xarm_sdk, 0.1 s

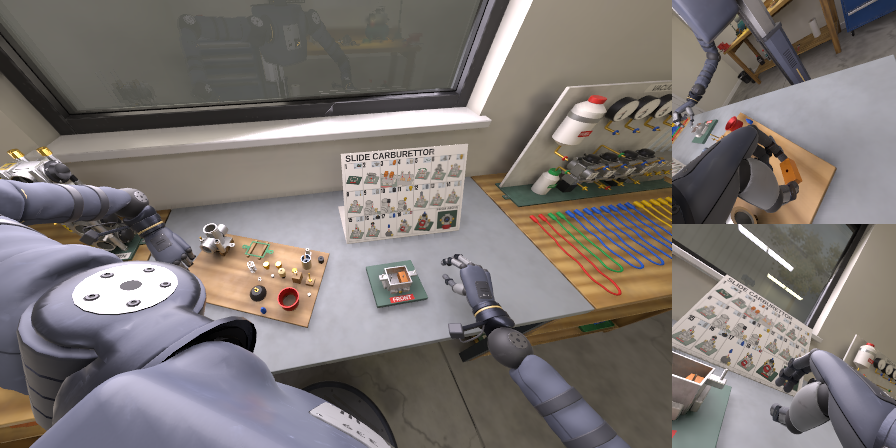R 561 -48 72, 52 49 -70, 64 32 70, 23, tips 15 28 125, 24 66 125, 6 65 125, -10 40 66, -21 40 59. L 154 585 64, 0 0 -100, 17 98 0, 16, tips 15 -25 124, 15 -70 125, 6 -44 65, -10 -41 58, -22 -41 53. Base. Head 32 48. Camera 116 43 632, 56 36 -74, 54 -84 0
right.set_servo_cartesian([561.4, -48.2, 71.6, 135.0, -8.6, 124.7])
right.set_gripper_position(200)
right.move_thumb(14.5, 28.0, 124.5)
right.move_index(23.9, 65.9, 125.1)
right.move_middle(6.0, 65.5, 125.4)
right.move_ring(-10.0, 39.8, 66.2)
right.move_little(-21.3, 39.5, 59.1)
left.set_servo_cartesian([153.9, 585.3, 64.3, 179.9, 0.0, 170.0])
left.set_gripper_position(144)
left.move_thumb(15.2, -25.4, 124.3)
left.move_index(15.1, -69.8, 125.2)
left.move_middle(6.3, -43.6, 65.3)
left.move_ring(-9.7, -40.8, 57.6)
left.move_little(-21.6, -40.9, 52.6)
base.move(0.0, 0.0, 0.0)
head.move(32.4, 48.0)

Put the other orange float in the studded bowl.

right.set_servo_cartesian([561.3, -48.4, 71.3, 135.0, -8.7, 124.7])
right.set_gripper_position(203)
right.move_thumb(14.6, 27.9, 124.6)
right.move_index(24.0, 65.7, 125.1)
right.move_middle(5.9, 65.7, 125.4)
right.move_ring(-10.1, 39.9, 65.5)
right.move_little(-21.0, 39.6, 59.1)
left.set_servo_cartesian([178.4, 547.4, 78.0, 179.8, 0.0, 166.8])
left.set_gripper_position(17)
left.move_thumb(16.1, -34.9, 122.5)
left.move_index(16.2, -61.2, 123.2)
left.move_middle(6.3, -44.1, 63.6)
left.move_ring(-9.7, -41.7, 56.7)
left.move_little(-21.5, -41.6, 51.1)
base.move(-0.1, 0.0, 0.0)
